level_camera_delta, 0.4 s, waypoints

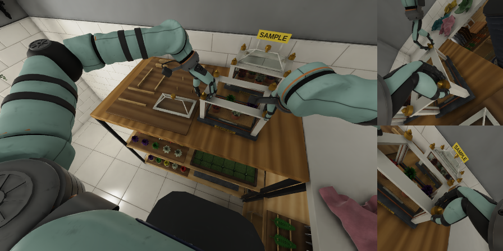R 232 344 266, 0 100 -1, 45 1 89, 19, tips 10 23 104, 18 55 106, 2 53 106. L 35 345 362, 0 100 0, -95 0 31, 19, tips 11 -23 105, 20 -56 105, 5 -55 105. Base. Head 20 47. Camera 494, -5 83 55, 100 6 0

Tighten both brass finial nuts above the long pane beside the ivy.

R501500499500399500506t500497500i500503500m500503499 L499501498501401500503t501501500i500500500m500497500 B500500500 E499500
